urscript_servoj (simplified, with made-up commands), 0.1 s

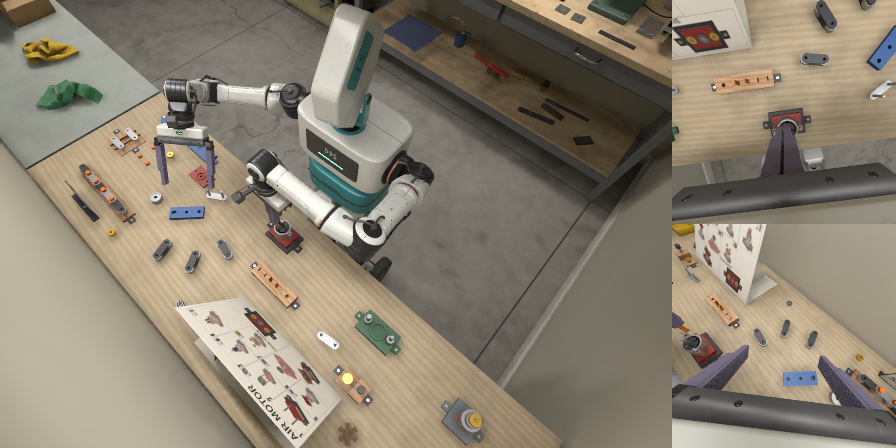R joints 72 63 -32 112 -88 97 10, 480 -273 222, 47 34 -82, 58 -81 0, 128. L joints 108 9 -80 93 -71 101 84, 380 -19 168, 1 0 -100, -5 -100 0, 2. Torso joints 287. Base. Camera 700 456 1151, -38 -29 -88, -65 76 3
right: servoj([1.2614, 1.0980, -0.5605, 1.9578, -1.5377, 1.6975, 0.1746])
right: rq_move(0)
left: servoj([1.8920, 0.1644, -1.4046, 1.6147, -1.2463, 1.7667, 1.4623])
left: rq_move(252)
set_torso([0.287])
set_base([0.000, 0.000, 0.0000])

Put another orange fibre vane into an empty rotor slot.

left: servoj([1.8574, 0.1636, -1.4266, 1.6678, -1.2662, 1.7252, 1.5025])
left: rq_move(254)
set_base([0.000, 0.000, 0.0002])
